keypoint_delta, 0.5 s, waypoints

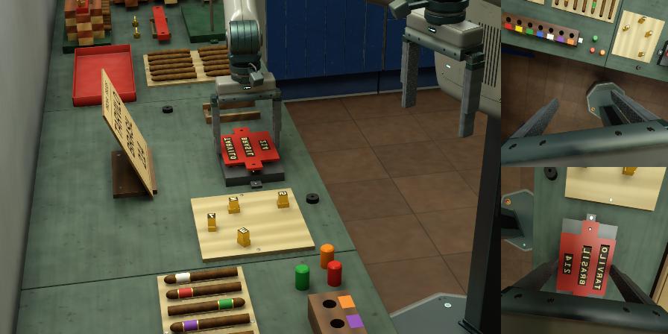R -32 873 1717, 0 100 0, -99 0 -16, 123. L 293 595 1266, 0 100 0, -51 0 86, 128. Base. Camera 921, -1 48 88, 100 3 0

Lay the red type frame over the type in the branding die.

R500509500490500498510500501 L500500500 B500500500
